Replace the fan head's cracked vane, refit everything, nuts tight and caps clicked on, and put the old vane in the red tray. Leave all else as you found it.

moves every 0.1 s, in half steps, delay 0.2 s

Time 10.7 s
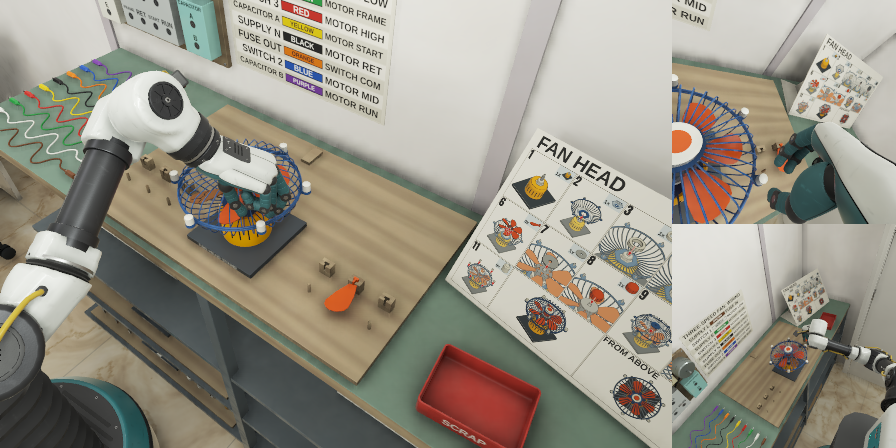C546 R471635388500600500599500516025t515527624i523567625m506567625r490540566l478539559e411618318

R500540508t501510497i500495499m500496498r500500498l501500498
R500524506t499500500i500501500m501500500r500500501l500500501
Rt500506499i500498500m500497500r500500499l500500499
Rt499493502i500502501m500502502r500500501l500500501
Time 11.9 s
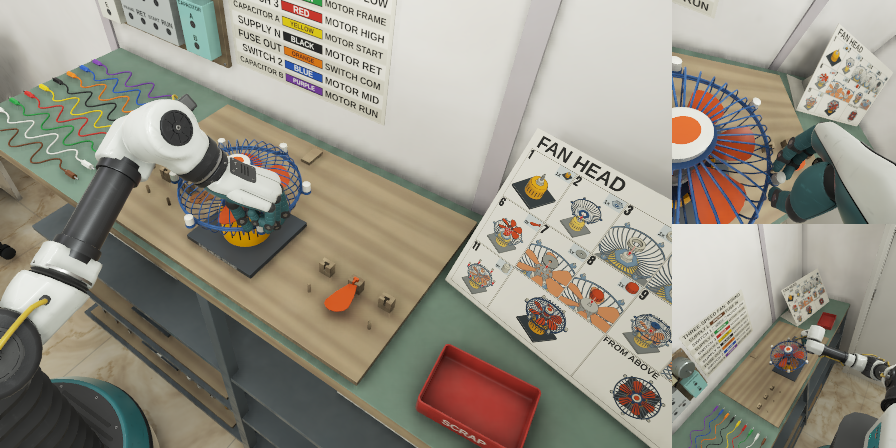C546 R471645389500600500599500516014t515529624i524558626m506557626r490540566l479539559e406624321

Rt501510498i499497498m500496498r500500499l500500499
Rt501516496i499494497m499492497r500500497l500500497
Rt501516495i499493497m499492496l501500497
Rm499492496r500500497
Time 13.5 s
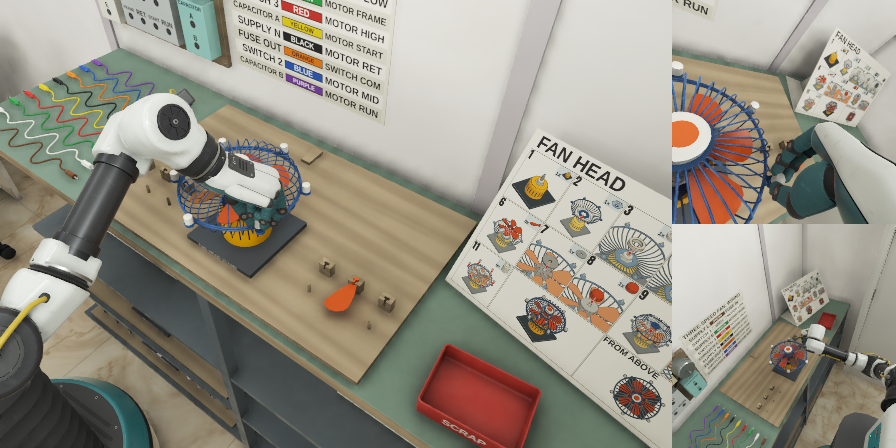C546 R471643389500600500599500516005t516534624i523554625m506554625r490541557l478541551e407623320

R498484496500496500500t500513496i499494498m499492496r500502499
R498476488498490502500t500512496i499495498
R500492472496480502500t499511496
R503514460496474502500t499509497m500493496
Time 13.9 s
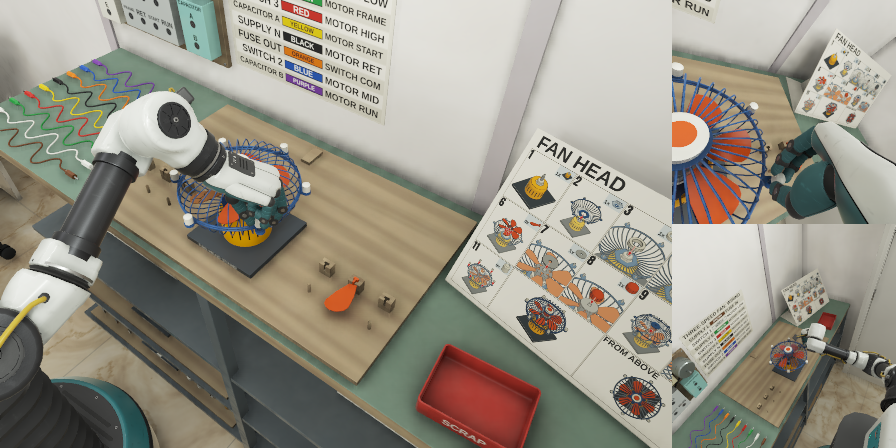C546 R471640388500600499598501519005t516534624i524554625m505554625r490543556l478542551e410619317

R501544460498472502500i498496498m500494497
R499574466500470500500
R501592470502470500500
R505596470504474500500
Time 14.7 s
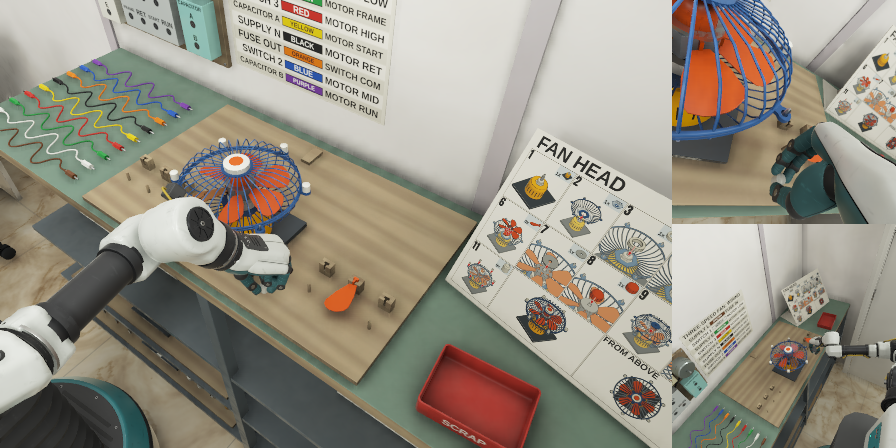C546 R473669374499600499584501554005t515533624i524554625m505554625r490543555l478542551e409605294

R498524500
R498508502500500500500
hold
hold
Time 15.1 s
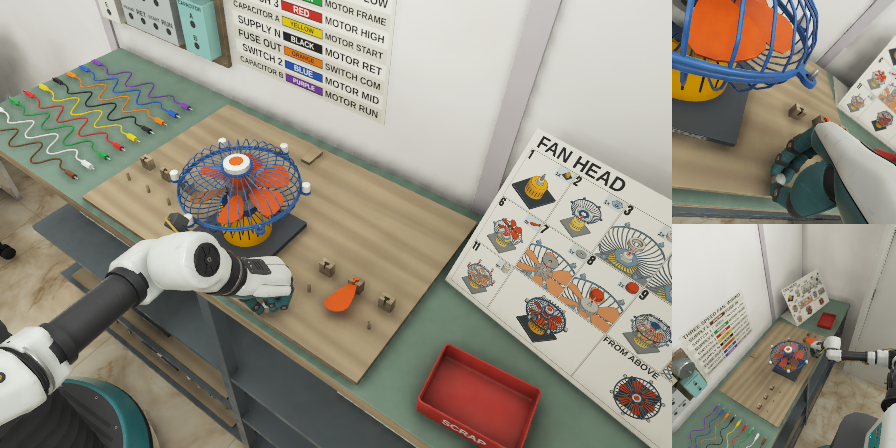C546 R473676373500600500583500556005t515534624i524554625m505553625r490543555l478542551e405612295

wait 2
Rt500506498i499498499m500496498
Rt500501500i500499500m500499500
Rt500499500i500502500m500502500
Rt500497500i500504500m500504500
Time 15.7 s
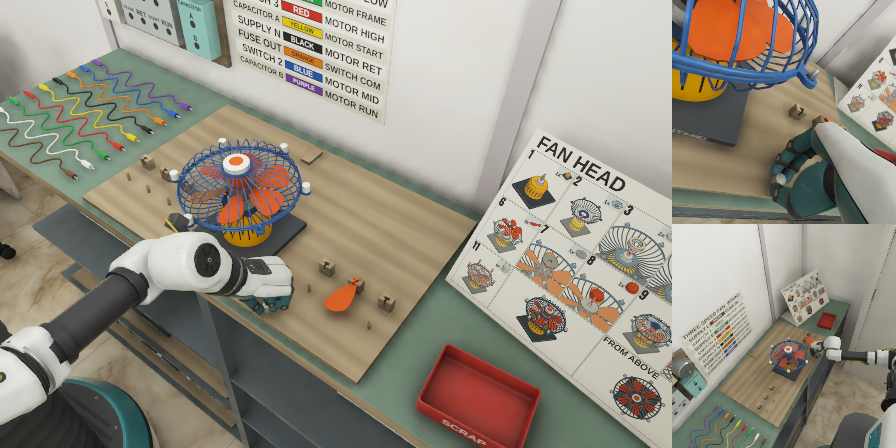C546 R473676373500600500583500556006t515533624i524554625m505554625r490543555l478542551e405612295

Rt500494500i501510500m500509500r500499501l500500501
Rt500492500i500512500m500513500r500498504l500498504
Rt500496500i500508500m501509500r500497505l501497504
Rt501500500r500499506l501499503
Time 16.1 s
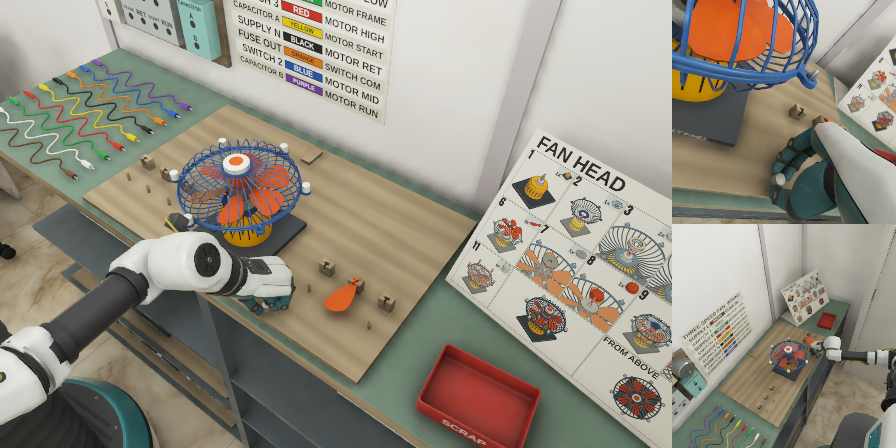C546 R473676373500600500583500556017t515529624i524561625m505560625r490543556l478542551e405612295

Rl501498503
Rt500501500r500500502l501498503
Rr500500502l501499503
Rr500500502
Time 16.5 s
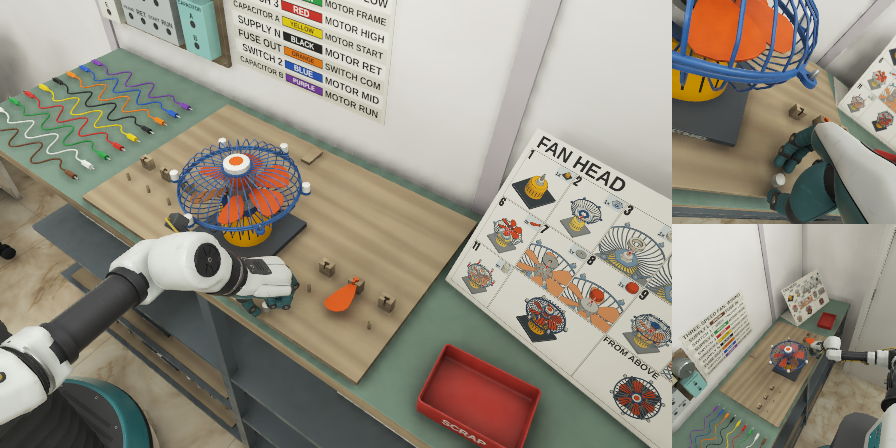C546 R473676373500600500583500556025t515527624i524566625m506567625r490541562l479539556e405612295

R498490500r500500502
R500472502r500500502l500500501
R502452508498498500500l500500501
R504436520494498502500
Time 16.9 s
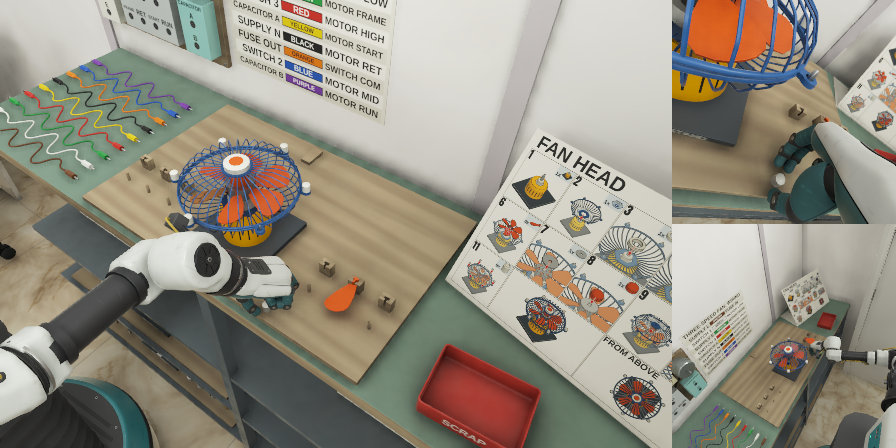C546 R473675373500600500583500556025t515527624i524566625m506567625r490541565l479539558e407609294

R507424534492496502500l500501501
R511412544492494502500
R515408546492492502500
R519408548494488500500
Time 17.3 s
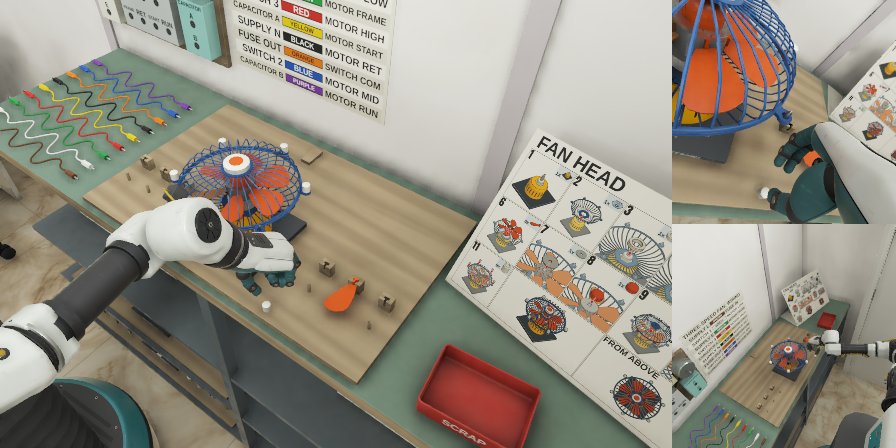C546 R475661378499600496581503558025t515527624i524566625m506567625r490541566l479539559e414602297

R523414554498482500500
R523428562502476500500
R523442570504470500500
R523462574504468500500
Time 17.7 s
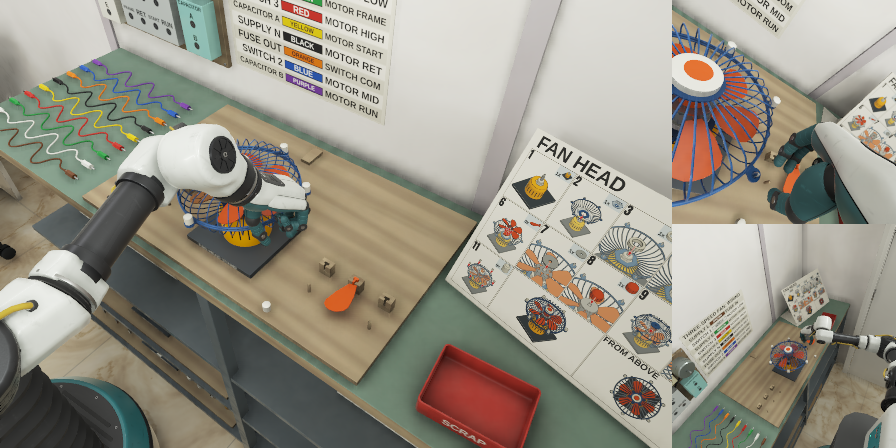C546 R479644387499600493576505565025t515527624i524566625m506567625r490541566l479539560e418604306

R521480570506466500500
R521492564506464500500
R519500554506466500500
R515510544504468500500
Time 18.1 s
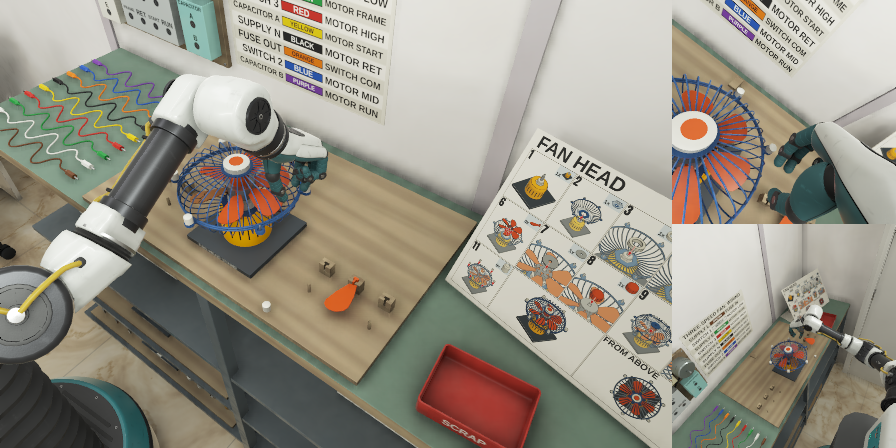C546 R485636404499600497556503583025t515527624i524566625m506567625r490541566l479539560e419612333

R511512532504472498500
R504506516502484498500
hold
hold
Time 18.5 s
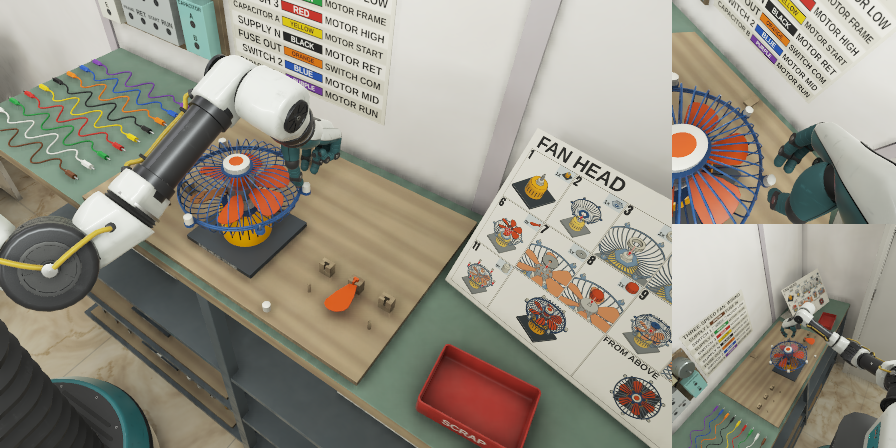C546 R488638413499600500536500593025t515527624i524566625m506567625r490541566l479539560e420611344

hold
hold
R498496500
hold
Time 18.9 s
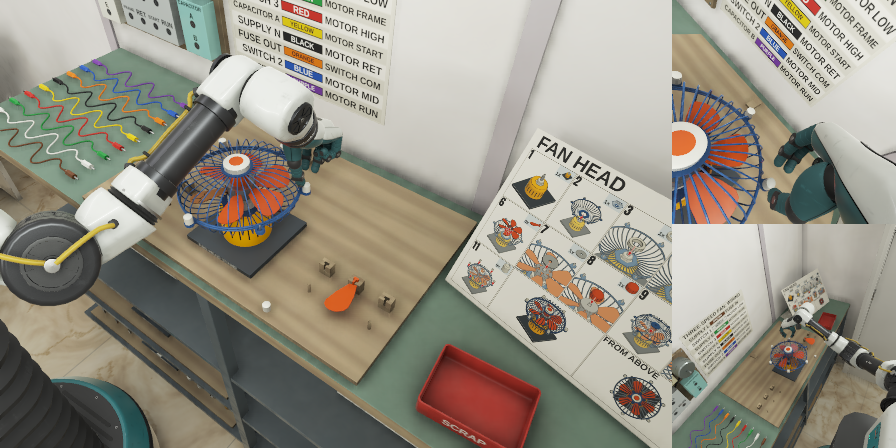C546 R488638413500600500535500593025t515527624i524566625m506567625r490541566l479539560e420611344

R496496498
hold
hold
hold
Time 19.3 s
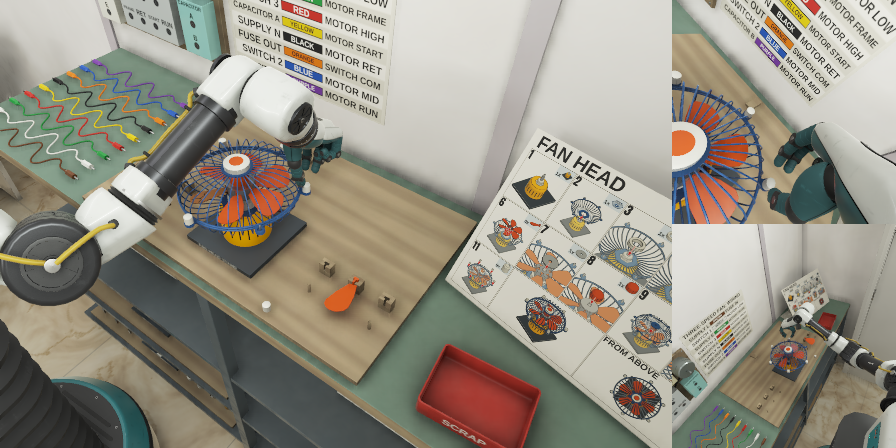C546 R488638413500600500536500593025t515527624i524566625m506567625r490541566l479539560e420611343

R498510498i500501500
R498522498t501506499i499499500m500498499r500500499l500500499
R496528498502498500500t500502500m500498500r500499500l500499500
R496522498t501506499i499498500m500497500r500500499l500500499
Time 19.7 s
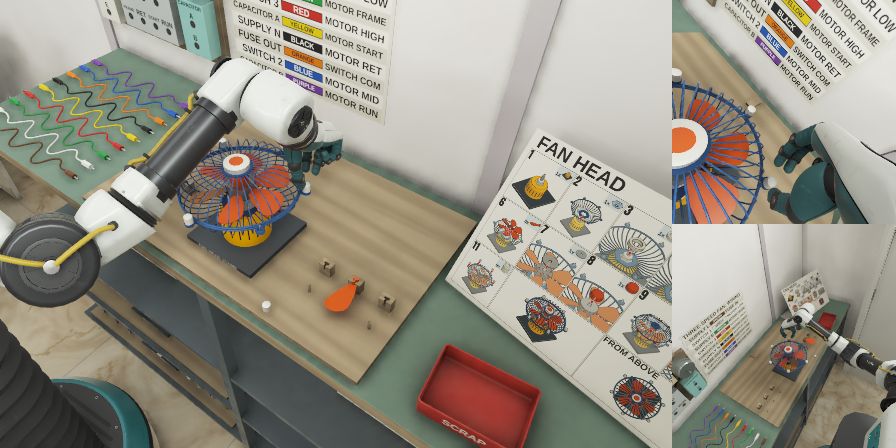C546 R489641413500600500536500593024t515528624i524567625m506567625r490541566l479539559e420611343

R496512498t500499501i500499501m500499501r500500501l500500501
R496502498t500505499i500498500m500498499r500500499l501500500
Rt499497500i501501500m500501500r500500501
Rt500503500i501495500m500496500
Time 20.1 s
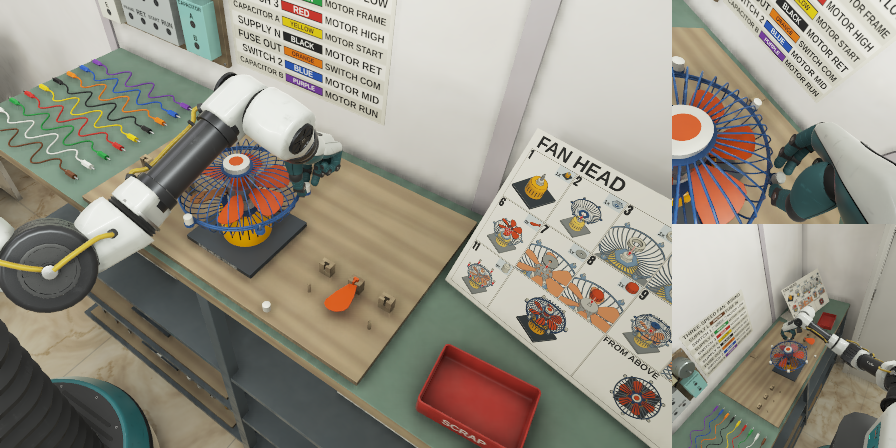C546 R488645412500600500535500594019t515531624i523565625m506564625r490540566l478539559e419612343

Rt500501501i500496500m500497501
Rt500502501i500496500m500496501
Rt500503500i500495500m500495500
Rt500504500m500495500
Rt500504500i500495500m500494500
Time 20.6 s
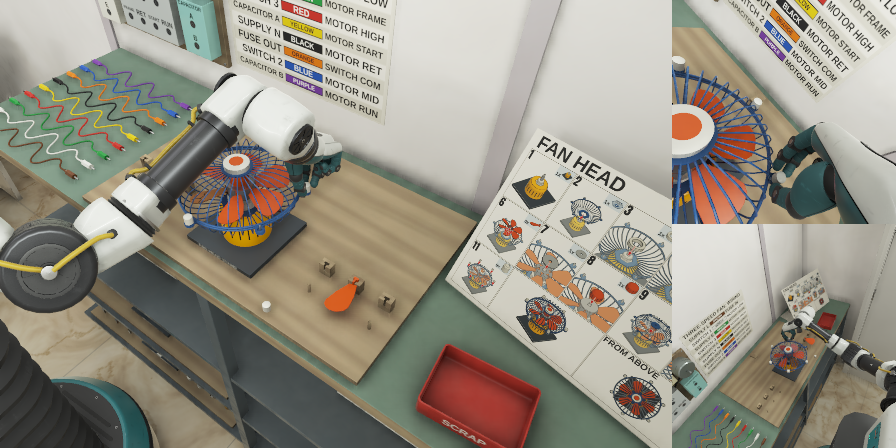C546 R488645412500600500535500594013t515533624i524560625m506560626r490540566l479539559e419612342

Rt500499500i500494500m500495500
Rt500504499i499497499m500498499
Rt501513496i498495498m499496497r500500498l500501498
Rt502521492i498493496m499493495r500500497l500500497
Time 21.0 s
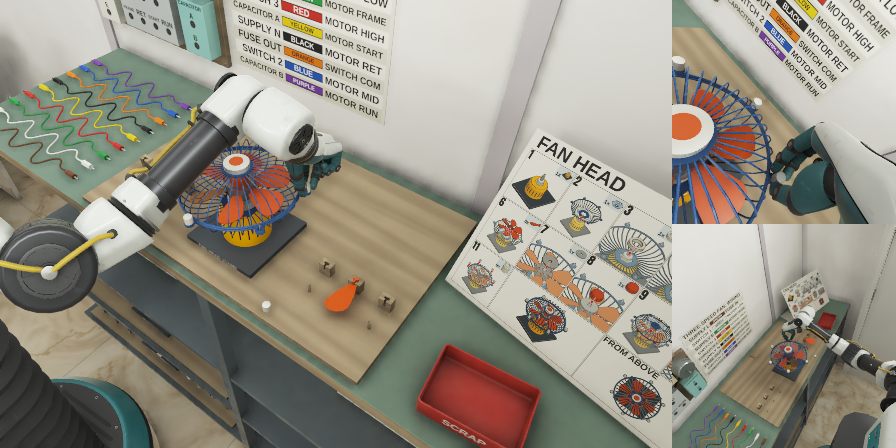C546 R489645412500600501535500594007t515533625i524556626m506556626r490540566l479539559e419612343

Rt502519493i499493497
R498492500t501513495i499494497m500495497r500500497l501500497
R498488500t501512496r500500497
R496486500l501501498
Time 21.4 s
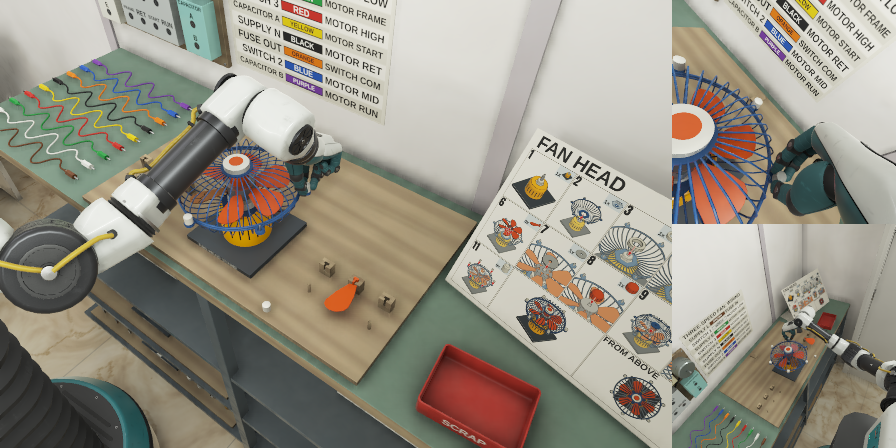C546 R488645412500600500535500594004t515537624i524556625m506555625r490540563l479539557e419612342

R496486500t501515495i498493498m500493497r500500497l500500498
R496484500t502517493i498492497l500500498
R496482500t502519493i498491497m499491496r500501497l500500498
R496490498t501515495i498492497m499493497l500501498
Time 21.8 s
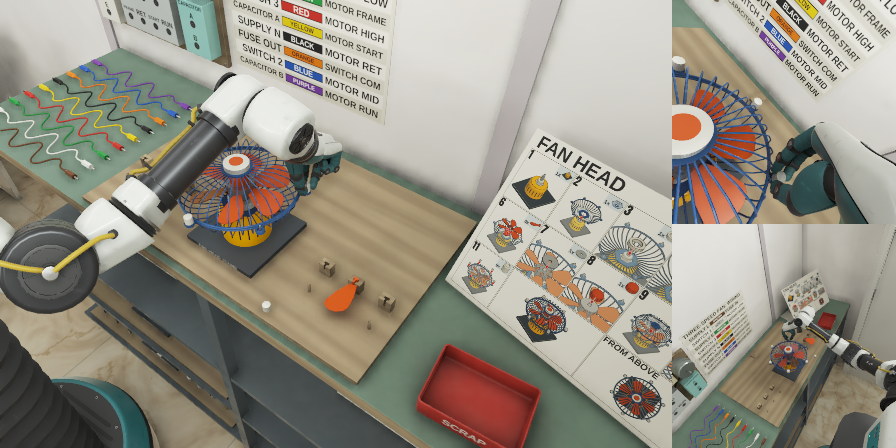C546 R488644412500600501535500594004t515537624i524556625m506556625r490540560l479540554e419612342

Rt500511496i498493497m500494497r500501498
Rr499501498
Rl500501499
R496496500t500511496m499495498r499501499
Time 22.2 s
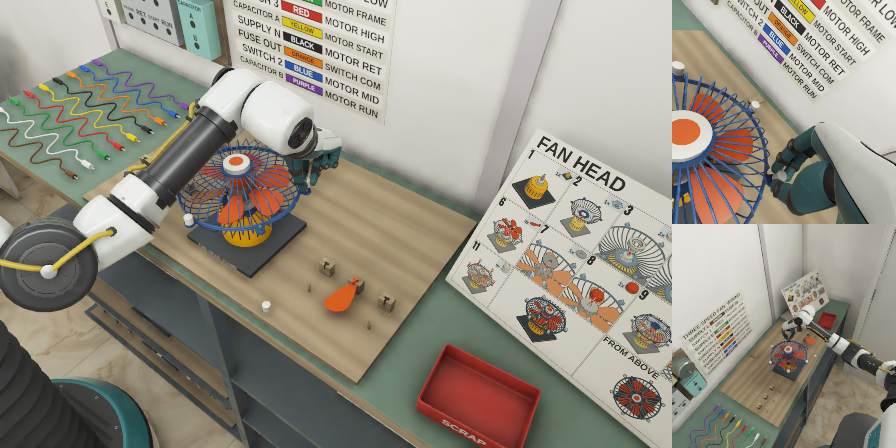C546 R488643412500600501535500594004t516537624i523557625m506556625r491541557l479540552e419612342

R494484494500502500500t500510497i499495498m499496498r500502499
R494474484502506500500t500509497
R499480460506512502500t500508498i500495499m500497499
R499500438508516504500t500507498
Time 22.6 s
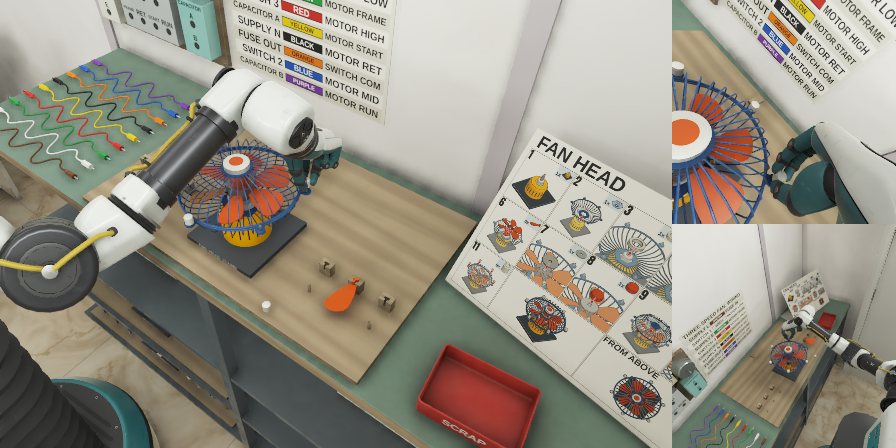C546 R488641412500600501536499593004t515537624i523557625m506556625r490543556l478541551e420611340

R493528426504510506500
R485550428500500506500i499496498
R481566438498494504500t500506498
R481576444496492500500i499497499
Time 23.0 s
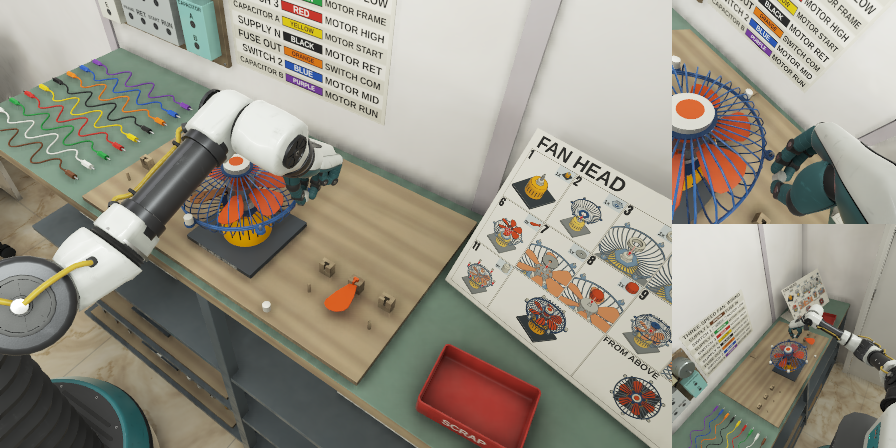C546 R488644399497600504543498590005t515536624i524556625m506556625r490543556l478541551e421607320

R479580452496492498500
R479580458496494496500
R481572464496494494500
R483562470498494494500
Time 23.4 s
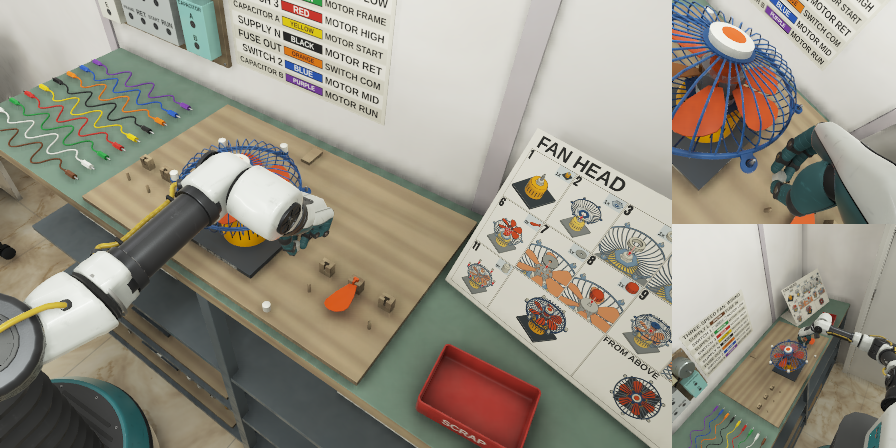C546 R484661387497600501538500592005t515536624i524557625m506556625r490543556l478541551e417607310

R488548484
R494534496
R498516502
R498504502
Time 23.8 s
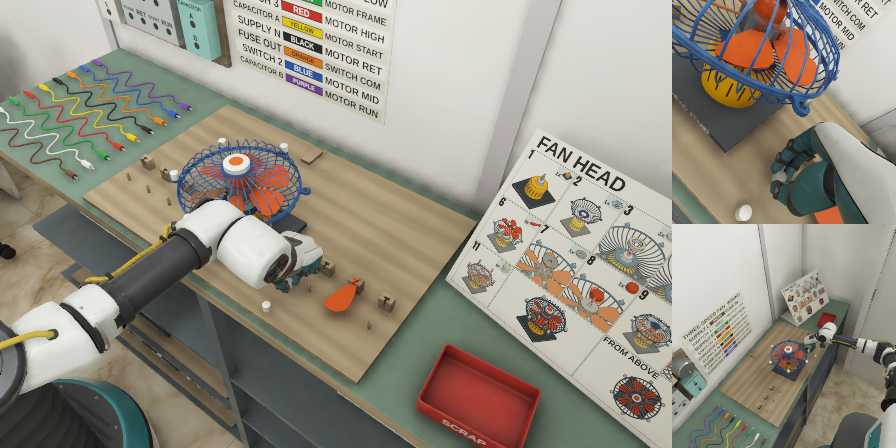C546 R481674382500600500535500594005t515536624i524557625m506556625r490543556l478541551e414611308

hold
hold
Rt500503499i499498499m500499499
R498496500t499500500i500499500m500499500
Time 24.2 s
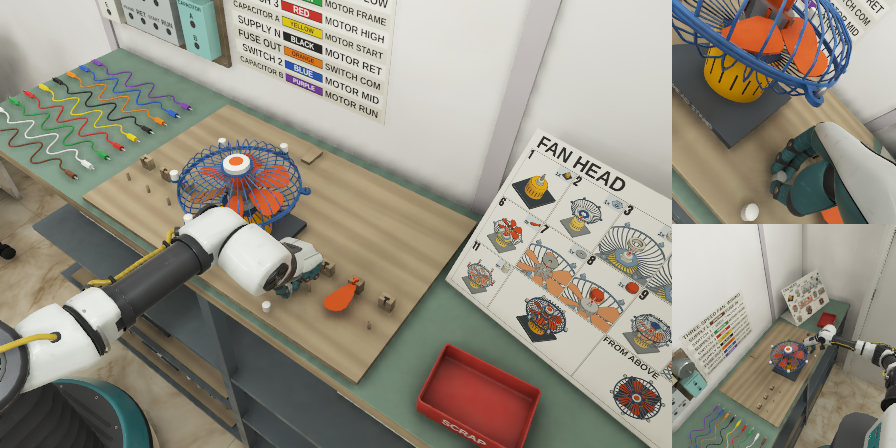C546 R481676382500600500535500594005t515536624i524556625m506556625r490543556l478541551e413612309

Rt500498500i500502500m500502500
Rt500496500i500504500m500504500
Rt500491500i501511500m500511500r500499502l500499501
Ri500510500m500510500r500496503l500498505
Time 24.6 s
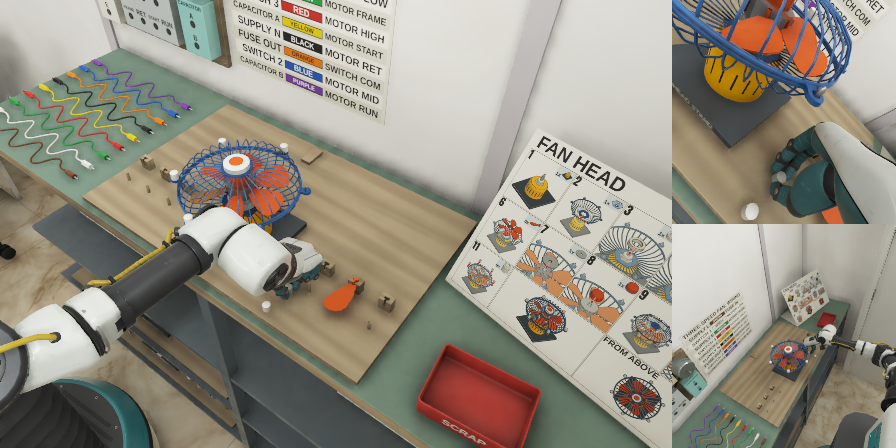C546 R481676382500600500535500594009t515534624i524558625m506558625r490543556l478541551e413612309

Rt500495500i500506500m500506500r500499505
Rr500499503
Rr500501505
Rr500499505l501500502
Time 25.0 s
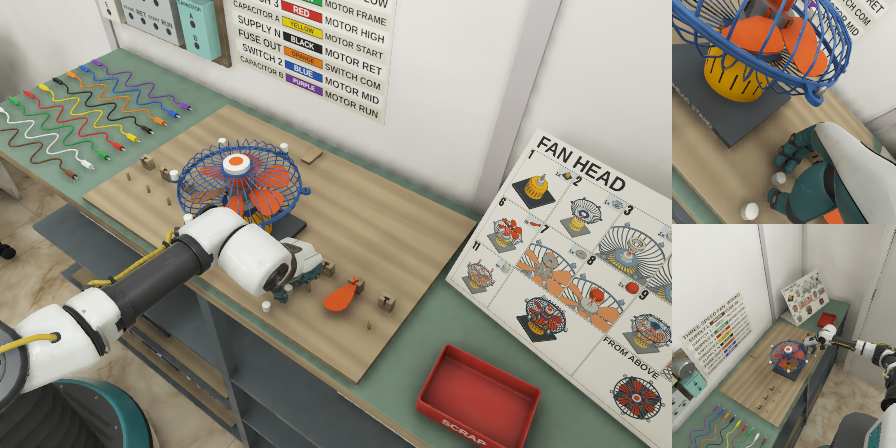C546 R481676382500600500535500594025t515527624i524567625m506567625r490541560l478539555e413612309

hold
Rr500500502
R498484502r500500501l500500502
R498464504498504500500r500500501
